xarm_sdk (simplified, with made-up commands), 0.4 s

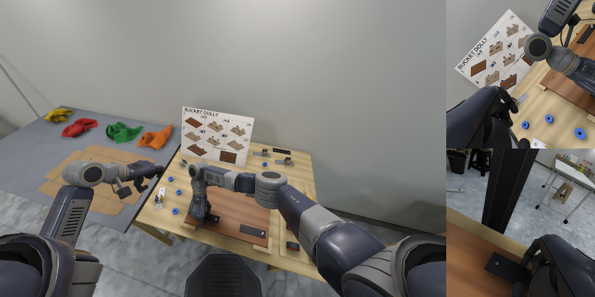R 323 74 35, -8 -22 -97, -96 28 2, 16, tips 16 25 107, 17 67 109, 6 45 62, -10 43 56, -22 42 51. L 400 281 220, 0 0 -100, -82 57 0, 27, tips 16 -18 106, 16 -76 108, 6 -44 74, -10 -40 66, -21 -39 59. Base. Head 0 49. Camera 111 2 758, 66 0 -75, 0 -100 0
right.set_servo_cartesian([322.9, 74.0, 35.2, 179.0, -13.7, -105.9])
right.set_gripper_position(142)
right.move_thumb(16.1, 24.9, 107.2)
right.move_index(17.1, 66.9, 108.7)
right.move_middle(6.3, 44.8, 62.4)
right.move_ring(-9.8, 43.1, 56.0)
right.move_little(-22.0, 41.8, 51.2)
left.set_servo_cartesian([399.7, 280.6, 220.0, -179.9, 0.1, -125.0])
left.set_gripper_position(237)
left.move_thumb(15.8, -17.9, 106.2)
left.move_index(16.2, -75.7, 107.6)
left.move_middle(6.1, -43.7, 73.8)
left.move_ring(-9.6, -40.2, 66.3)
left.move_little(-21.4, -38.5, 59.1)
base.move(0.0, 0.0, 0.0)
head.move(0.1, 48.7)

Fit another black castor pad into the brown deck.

right.set_servo_cartesian([323.0, 74.0, 21.4, 179.0, -13.7, -105.9])
right.set_gripper_position(7)
right.move_thumb(16.5, 37.6, 101.3)
right.move_index(19.4, 53.7, 102.4)
right.move_middle(6.3, 44.8, 62.8)
right.move_ring(-9.9, 43.3, 56.1)
right.move_little(-21.3, 41.1, 52.1)
left.set_servo_cartesian([399.7, 280.8, 220.0, -179.9, 0.1, -125.0])
left.set_gripper_position(239)
left.move_thumb(15.7, -17.6, 106.1)
left.move_index(16.0, -75.7, 107.5)
left.move_middle(6.1, -43.7, 73.9)
left.move_ring(-9.6, -40.2, 66.4)
left.move_little(-21.0, -38.3, 58.8)
base.move(-0.2, 0.1, 0.0)
head.move(0.0, 48.6)
